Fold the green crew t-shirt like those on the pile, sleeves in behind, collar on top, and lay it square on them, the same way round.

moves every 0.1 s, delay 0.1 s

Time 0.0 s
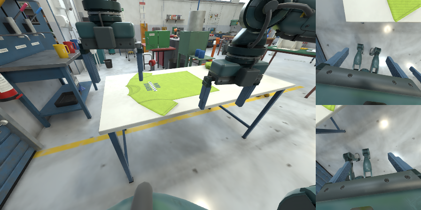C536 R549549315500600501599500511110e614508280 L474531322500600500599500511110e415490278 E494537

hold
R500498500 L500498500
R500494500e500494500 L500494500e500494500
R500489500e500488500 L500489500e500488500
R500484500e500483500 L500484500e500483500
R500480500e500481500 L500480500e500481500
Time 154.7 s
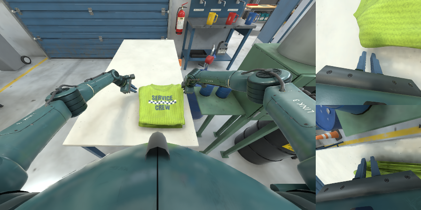C550 R551632395501590544498544410014e581551310 L461634398543583536498540409014e429566308 E500550

R495500500 L510498501
R495499500 L510498500
R495498500 L510498499
R495499500 L509498500
R495499500 L509498500
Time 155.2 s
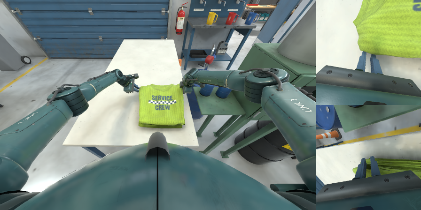C550 R549632395501590544498544410014e579551310 L466633398543583536498540409014e430566308 E500550

R495500500 L509498500
R494499500 L508499500
R494499500 L508499500
R495499501 L508498499
R495500501 L508498499
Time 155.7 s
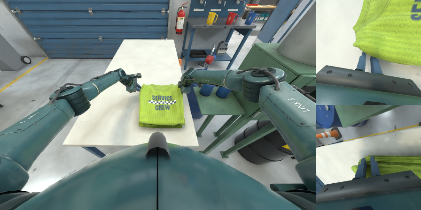C550 R546631395501590544498544410014e577551311 L470633398543583536498540409014e431565309 E500550

R495500500 L507498500e502496501
R494500500 L508498500e503496502
R493500500 L508498500e503497501
R492500500 L508499500
R492500500 L508499500
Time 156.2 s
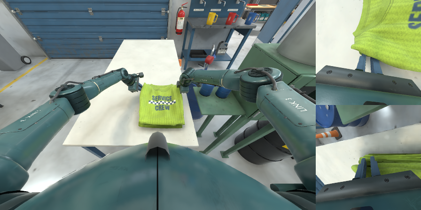C550 R544631395502590544498544410014e576551311 L474631398543583536498540409014e432564309 E500550

L506500500
hold
L500500500
hold
hold
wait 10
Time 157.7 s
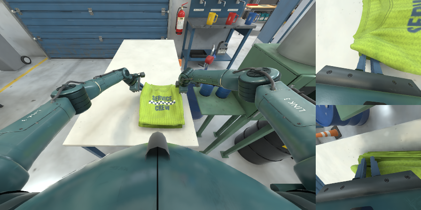C550 R542631395501590544498544410014e575551311 L476631398543583536498540409014e433564309 E500550

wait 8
R502501500 L497501500
R504501500 L494502500
R507500500 L491503501
R507500500 L490503501
R506500501 L491501500
R505500501 L490501500
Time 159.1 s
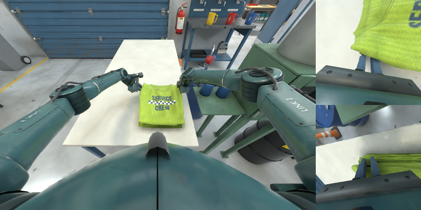C550 R544631395501590544498544410014e576551311 L472632398543583536498540409014e432564309 E500550

R506500500 L490500500
R506500499 L490500500
R506500500 L490500500
R506500500 L489500500
R507499500 L487499501
